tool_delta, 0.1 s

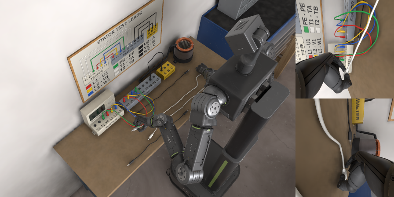R 376 1532 1168, 41 73 56, -80 0 59, 11, tips 14 22 90, 14 56 92, 5 36 62, -9 33 56, -18 33 50. L -56 1424 693, -59 72 -36, 52 0 -85, 3, tips 16 -27 91, 15 -47 92, 6 -38 52, -9 -37 47, -19 -35 43. Base. Camera 2383, 0 85 53, 100 -1 0

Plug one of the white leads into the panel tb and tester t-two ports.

R501500501500500500497t501503500i500497500m500500499r500500500l500500500 L500500500500500500498t500488493i502510494m500500500r500500499l500500500 B500500500
